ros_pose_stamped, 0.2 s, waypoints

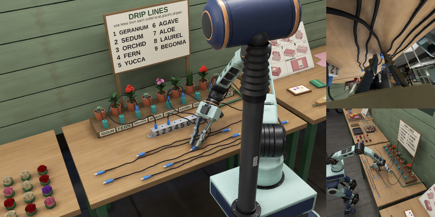R 458 42 27, -33 63 -71, -89 -47 0, 22. Base. Camera -688 583 984, 81 -28 -52, -37 -93 -8
pose: {position: {x: 0.4578, y: 0.0419, z: 0.0268}, orientation: {x: -0.790, y: 0.478, z: 0.328, w: 0.197}}
gripper: {position: 0.0215}
base: {forward: 0.0000, left: 0.0000, turn_left: 0.000}

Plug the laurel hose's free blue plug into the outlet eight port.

pose: {position: {x: 0.4577, y: 0.0417, z: 0.0268}, orientation: {x: -0.790, y: 0.478, z: 0.328, w: 0.198}}
